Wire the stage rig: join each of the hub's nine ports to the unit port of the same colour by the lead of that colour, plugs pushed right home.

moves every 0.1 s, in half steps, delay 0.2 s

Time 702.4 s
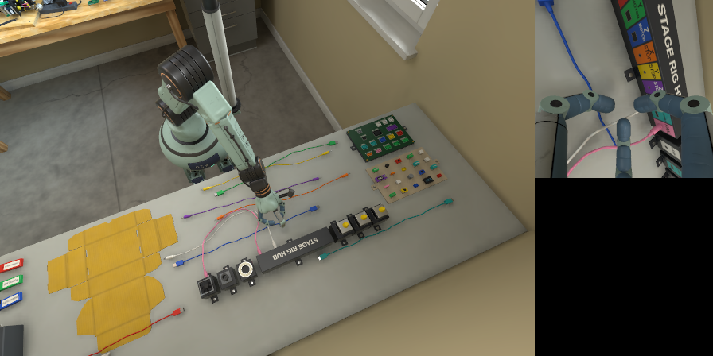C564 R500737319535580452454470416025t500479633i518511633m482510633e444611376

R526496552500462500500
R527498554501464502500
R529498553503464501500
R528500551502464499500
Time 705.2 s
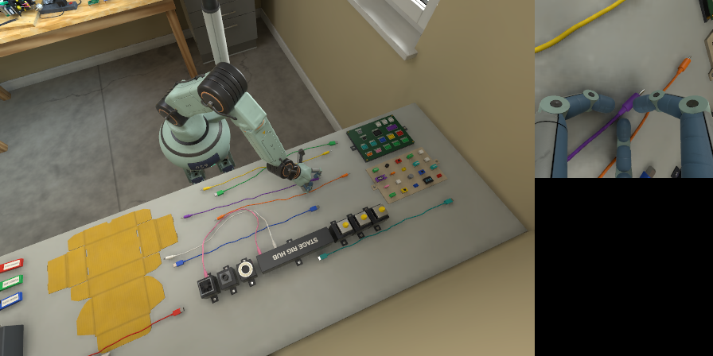C564 R537753370556581517563471428025t500480632i518510633m482510632e464625376

R500504500
R500506500
Rt500499501
R502506499
hold
Rm499499501
R501506497t500504501i496497500m503497501
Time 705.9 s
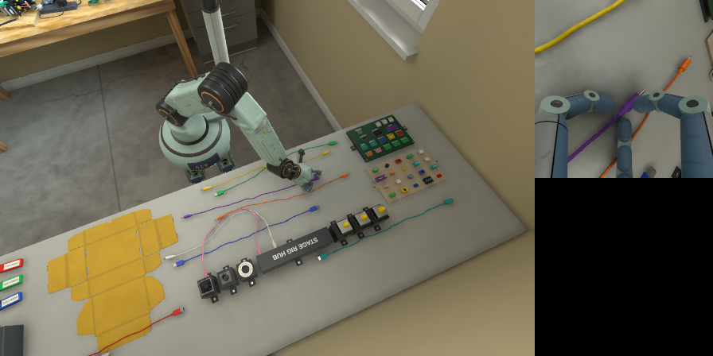C564 R537753370556581516563471428024t500480632i518510633m483511632e464626376

R503506494
R504508491t500505500i495498500m504496500
R505508493t500504500i495498500m504497500
Rt500504500i495498500m504497500
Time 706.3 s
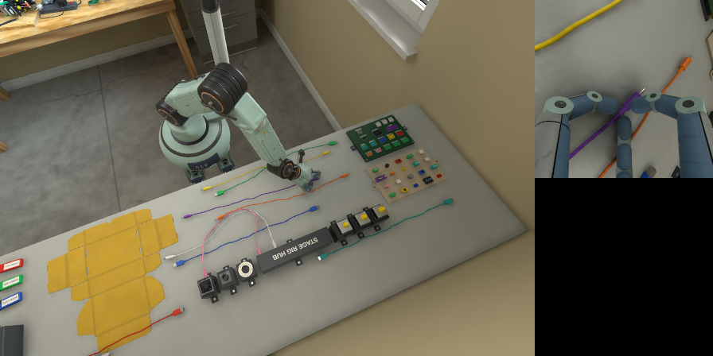C564 R537753369556581516563471428017t500484633i515508633m486509633e464626376

R504508498t500504500i495497500m504497500
R502508499t500504500i500499500m504497500
Rt500499500m504497500
Rm504497500
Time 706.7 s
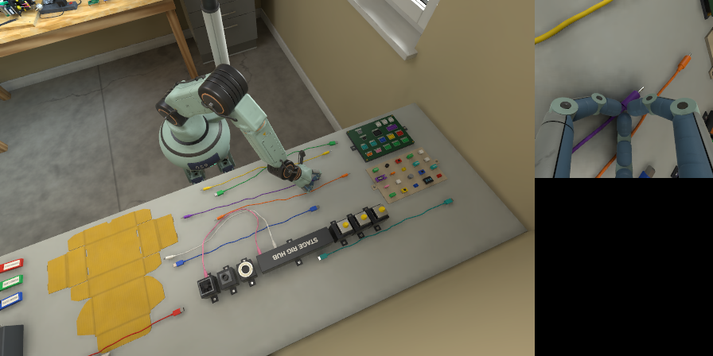C564 R537753368556581516563470428007t500488633i510507633m491506633e464626375

Rt500502498i497497498m503498497
Rt500504498i495497497m504497496
R500504500t500505498i494497497m504497495
R494488494i494497497m505496495
R491470487500502500500t500505497m506495494
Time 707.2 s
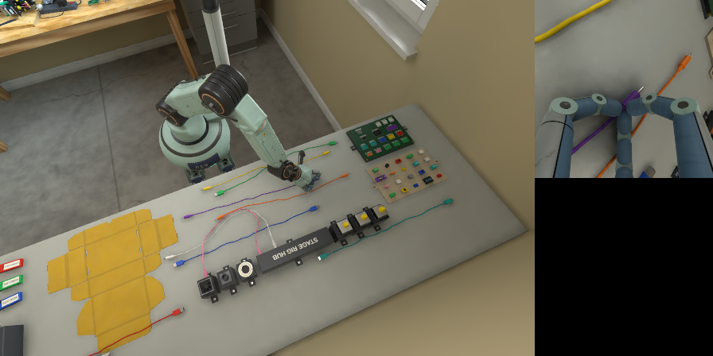C564 R537754368556581516563470428005t500489632i510506631m493505633e464626375

R481460478500514500500t500505497i496498498m507494494
R473462471500526500500t500506497m508494494
R470468466500532500500t500507496i495497497m508494493
R471474464500534500500i494497496m509493492
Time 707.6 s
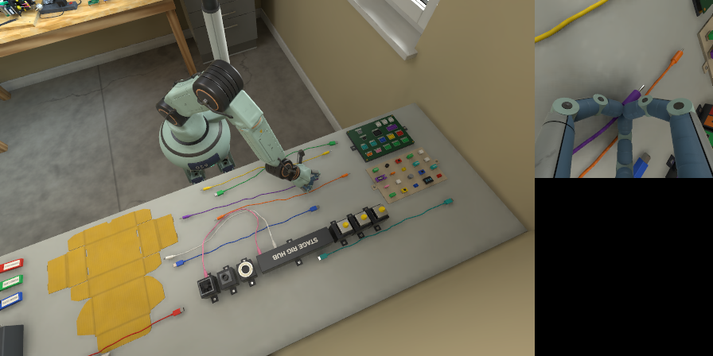C564 R535748366557581514560471426002t500490632i507504630m493506633e460622376

R470480462500536500500t500508495i493497496m510492491
R467482461500536500500
R466484459498536501500t500509494i492496495m512491490
R466488459498536501500
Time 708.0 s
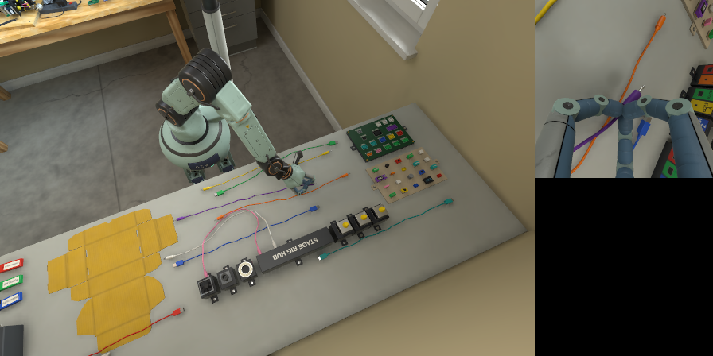C564 R529742357559581500539471413001t500491632i506503630m493506633e454616378

R468490458500536500500t500510493i491495493m514490488
R468490458500536500500
R467492456498536501500t500511492i489494492m515489486
R467494456499536503500
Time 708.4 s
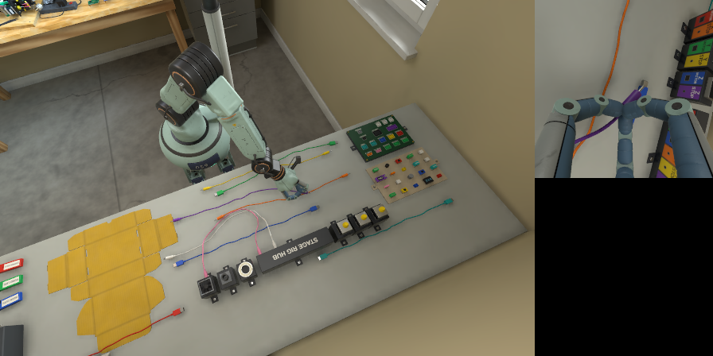C564 R521740348557581484515471405001t500491633i506503630m493506633e449612379

R469496456501536502500t500512491i488494491m516488485
R469496456500536500500
R469498456498536501500
R468500454498536501500
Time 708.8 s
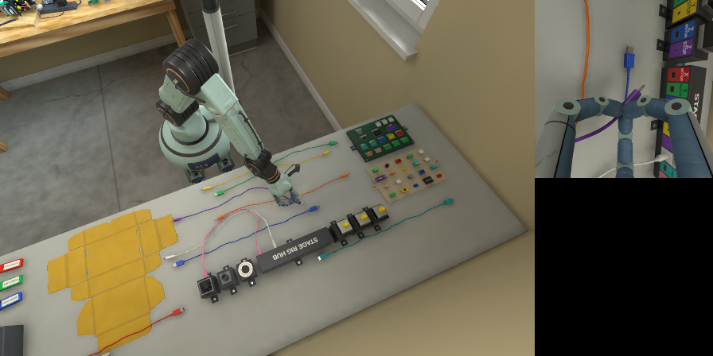C564 R514738339550581470489471405000t500491633i506503630m493506634e447611379

R468504454500538500500t500515489i486492488m519487482
R468506454500538500500t500513491i488493490m517488484
R471508455499536503500t500515489i486492488m519487482
R473510455499536503500t500513490i487493489m517488483
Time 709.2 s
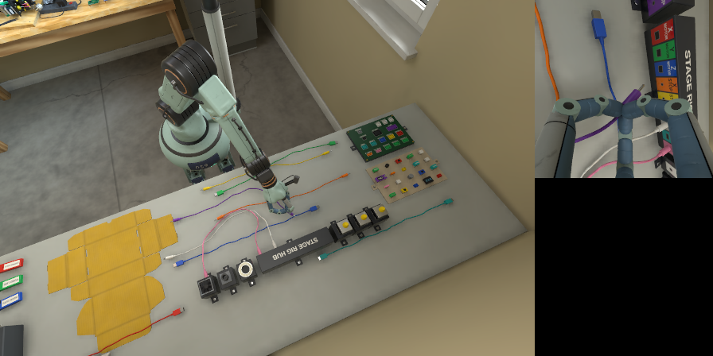C564 R507738328540581458464471411000t500491633i506503630m493506634e446611378

R475514454500536500500t500514489i486492488m518487482
R479518454500536500500t500513490i487493489m517487483
R488522457500536500500
R494526464498532501500
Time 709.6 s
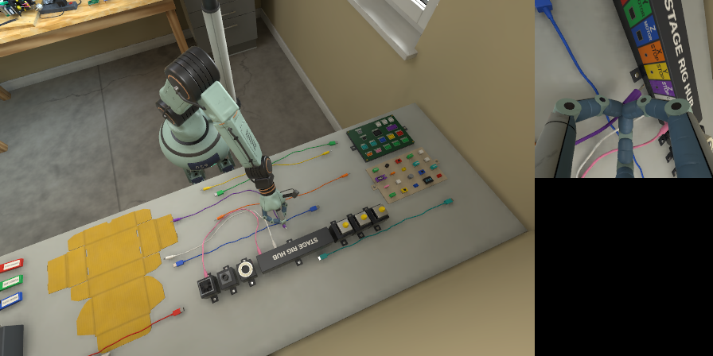C564 R500740318527582449442471424000t500491633i506503630m494506634e448614375

R498518480498518501500
R500506496500506500500
hold
R500498500
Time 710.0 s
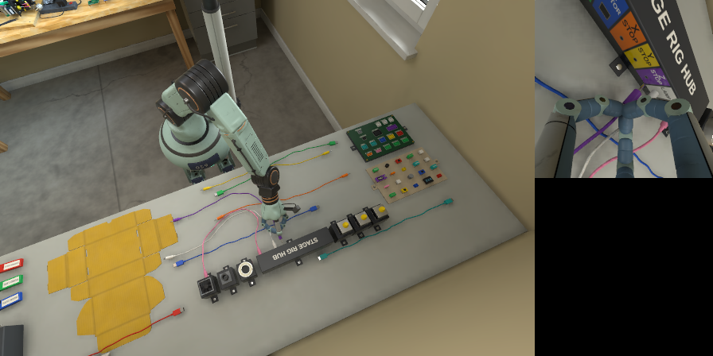C564 R498745311515582444427471438000t500491633i506503630m494506634e453619372

hold
hold
R503508494495494498500
R507512487490490499500
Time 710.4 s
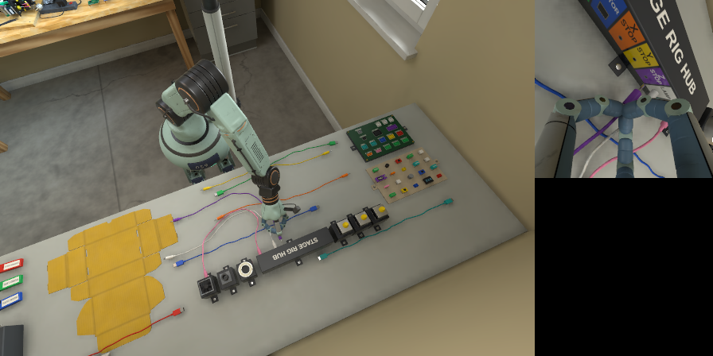C564 R498745311515582445427471438000t500491633i506503630m494506634e453619372

R507510487
R507504492
R505500493
R504498491
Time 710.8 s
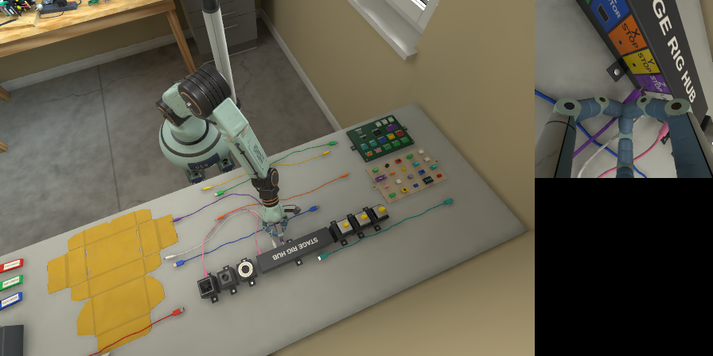C564 R500747308518579442430469436000t500491633i506503630m494506634e454621370

R503500489
R504500486t500515489i485492487m519486481
R505500488t500517487i484491485m521486478
Rt500518485i482490483m523485476
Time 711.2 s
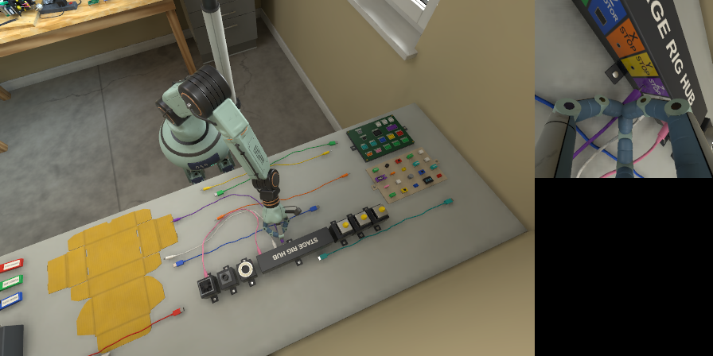C564 R500747308518579442430469436000t500491633i505503630m493506634e454622370

hold
hold
hold
hold
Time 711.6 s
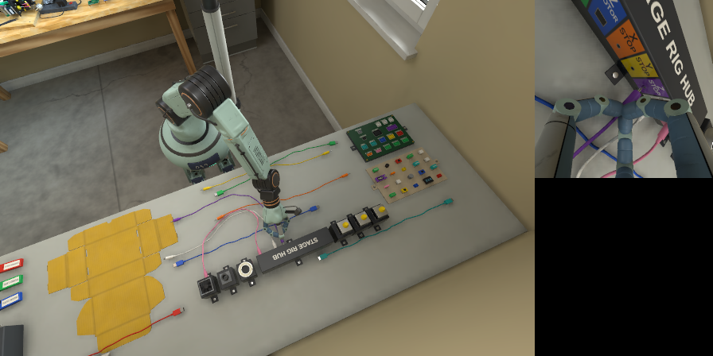C564 R500747307518579442430469436000t500491633i505503630m493506634e454622369

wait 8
R505500484
R506500481
R506500481
Rm523485475
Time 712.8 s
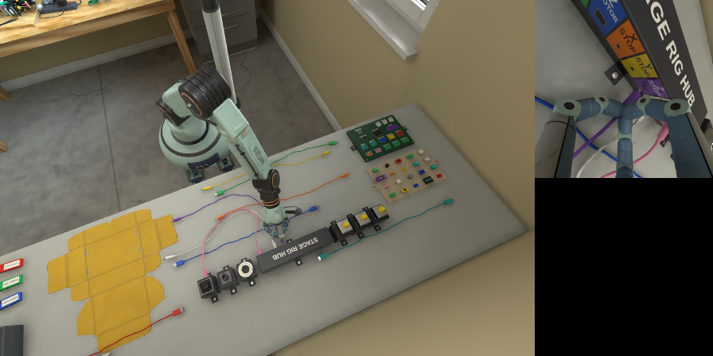C564 R500747307518580442430469436000t500491633i505503630m493506634e454622369

hold
hold
hold
hold
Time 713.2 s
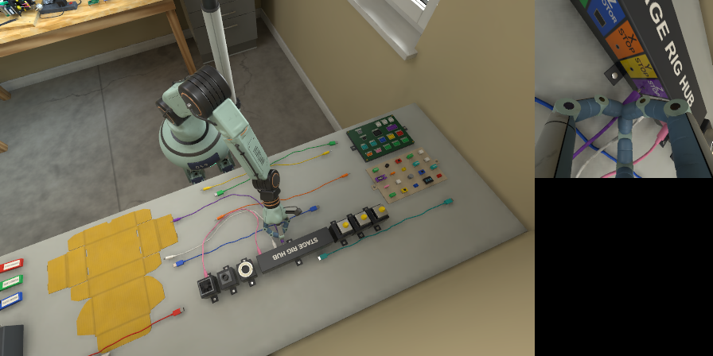C564 R500747307518580442430469436000t500491633i504503630m492506635e454622369

R501500497
R497502511
R495504512
R498500508t500517487i484491485m521485478
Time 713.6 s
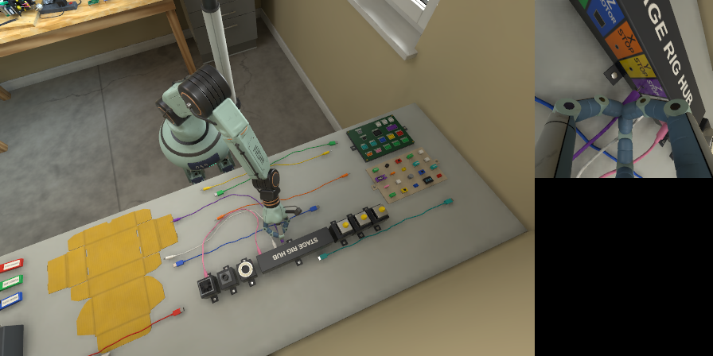C564 R500746307518579442430469436000t500491633i505503630m493507634e454622370

R497498504t500514490i488493489m517487483
hold
R502500495
R503500489
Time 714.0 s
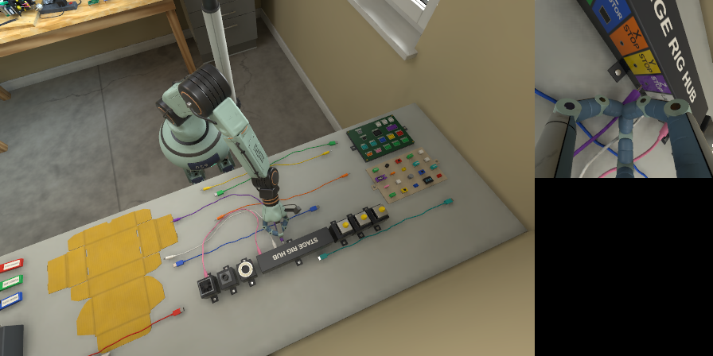C564 R500747309518579442430469436000t500491633i505503630m493507635e454621370

R505500488
R506498490
R504498491i487493489m518487483
R503500489t500514489i486492488m519486481
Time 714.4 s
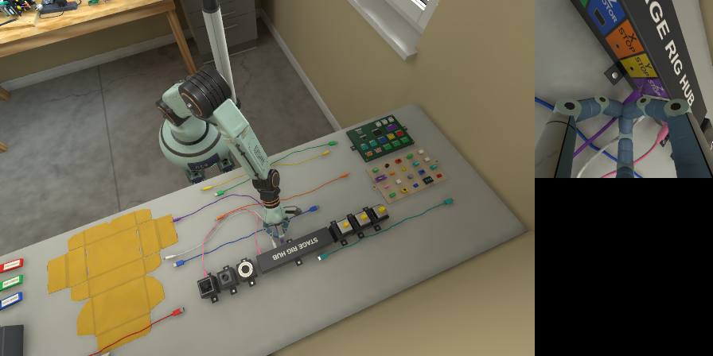C564 R500747307518579442430469436000t500491633i505503630m493507635e454622370

Rt500516488i485491486m521485479
Rt500518486i483490483m522484476
Rt500518485i482490482m523484475
hold
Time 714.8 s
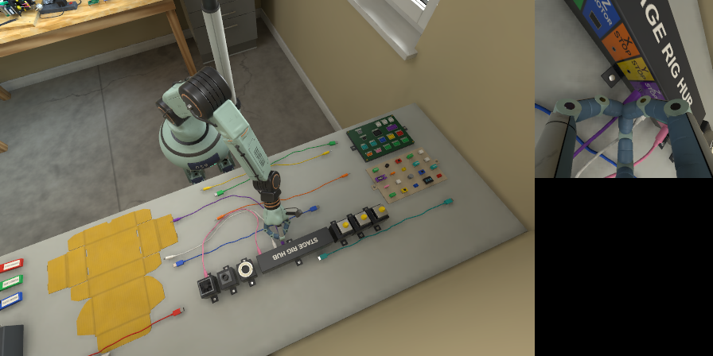C564 R501747306518579442430469436000t500491633i505503630m493507635e454622369

R502500495
R504500491
R505500488
R507500483
R507500480
R507500480
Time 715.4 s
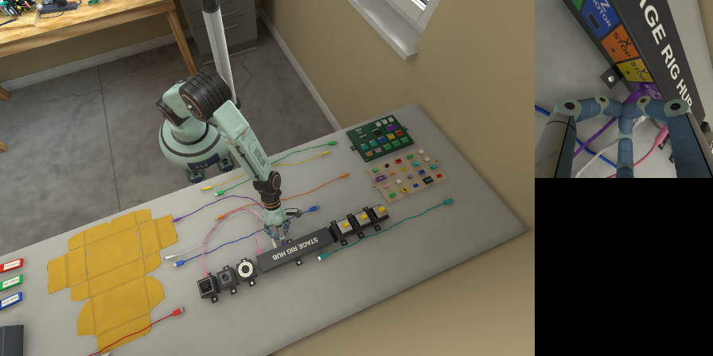C564 R501747305518580442430469436000t500491633i505503630m493507635e454622369

R508500482
R508500482
hold
hold
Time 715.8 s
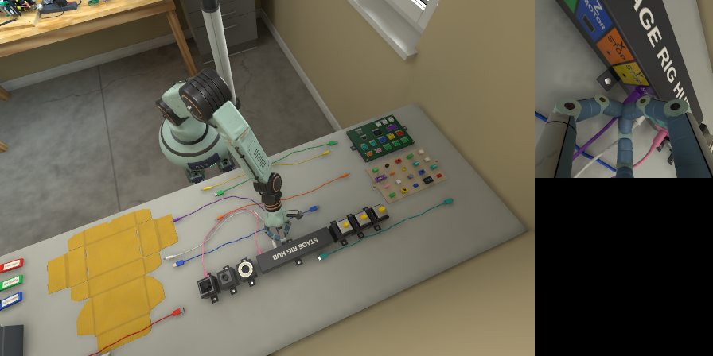C564 R501746304518580442430469436000t500491633i504503630m492506635e454623368

R506500490
R503500496
R500500500
R499500503
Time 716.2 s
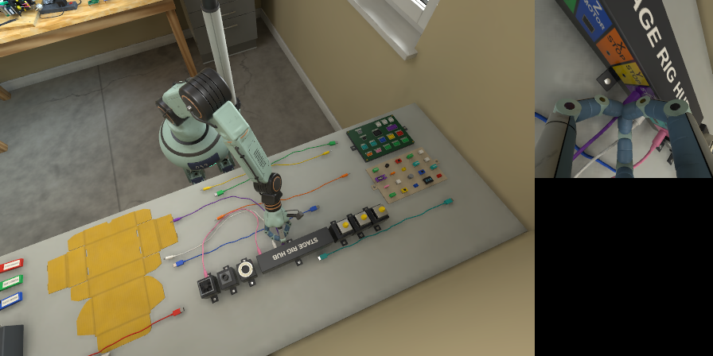C564 R501746304518580442430469436000t500491633i504503630m492506635e454623368

hold
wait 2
Rm524484474
Rt500516486i484491484m522485477
Rt500508492i493496493m512491487
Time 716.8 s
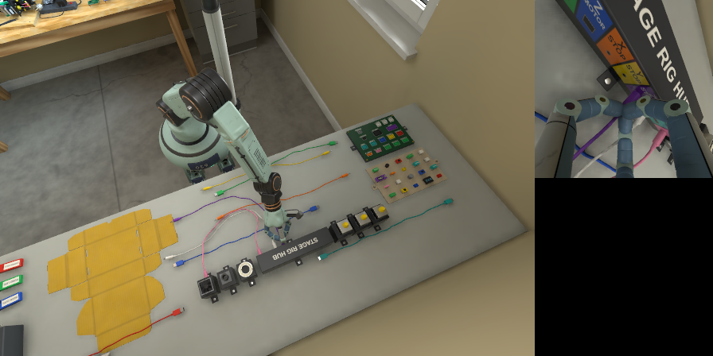C564 R501746304518579442429469436000t500491633i505503630m493506635e454623368

Rt500498497i504502500m499498495
R500500500t500494499i508504502m494501498
Rt500494500m493501499
Ri505503502m493501500
hold
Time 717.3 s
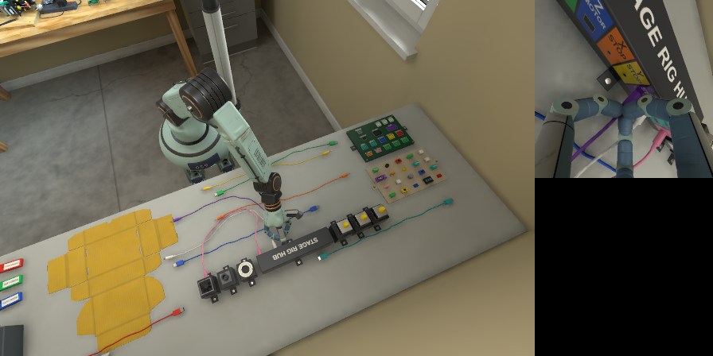C564 R501747304518579442430469436004t500489631i508504630m492506632e454623368

Rt500501500m496501501
Rt500501500
Rm497501502
Ri501501501
hold
